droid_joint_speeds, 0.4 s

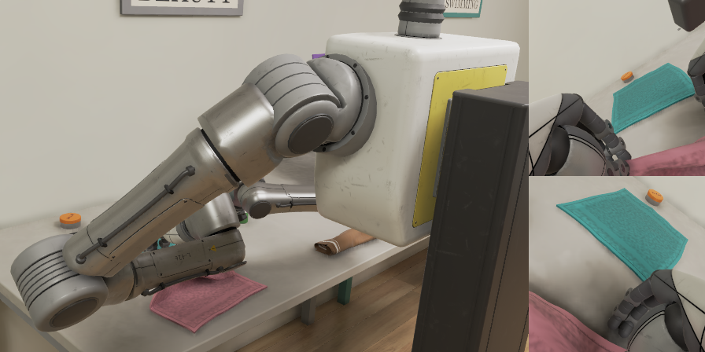R joints 31 26 -60 105 19 -80 64, 542 -40 23, -22 5 -97, 97 14 -21, 37, tips 14 24 134, 25 77 135, 6 77 135, -11 78 131. L joints 29 44 -80 127 -17 -87 98, 490 124 95, 25 -5 -97, -96 -10 -25, 0, tips 19 -50 131, 25 -63 136, 5 -60 135, -11 -54 131. Torso joints 826. Base. Camera -419 802 667, 66 -69 -31, -71 -70 7

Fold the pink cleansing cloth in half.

[-0.01, 0.00, 0.00, 0.01, -0.01, 0.00, 0.00, 0.69, 0.002, 0.015, -0.003, 0.000, -0.006, 0.000, 0.000, -0.004, 0.000, 0.000, -0.012, 0.000, 0.00, 0.00, 0.00, 0.00, 0.00, 0.00, 0.00, 1.00, 0.000, 0.000, 0.000, 0.000, 0.000, 0.000, 0.000, 0.000, 0.000, 0.000, 0.000, 0.000, 0.000, 0.000, 0.000, 0.000]
